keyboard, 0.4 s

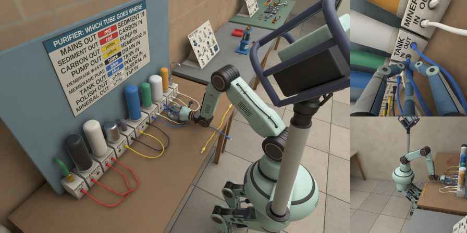R -30 916 1049, -86 15 49, 6 98 -19, 3, tips 0 -10 148, 7 6 146, -7 6 146. Base. Camera 1766, 0 68 73, 100 0 0

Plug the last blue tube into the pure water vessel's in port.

> a1 f1 w1 x3
